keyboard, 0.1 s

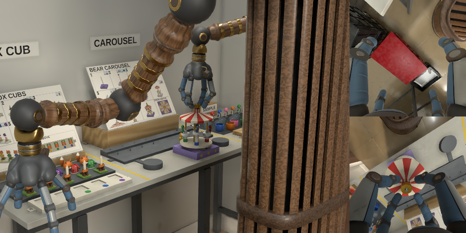R 92 464 1994, -5 100 -2, -86 -3 50, 56, tips 0 -38 179, 37 0 179, 0 37 179, -38 0 179. L -372 587 1178, 0 100 0, 76 0 65, 195, tips 0 110 179, 110 0 179, 0 -110 179, -110 0 179. Base. Camera 1487, 0 25 97, 100 0 0

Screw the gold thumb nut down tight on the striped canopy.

R> q9 x1
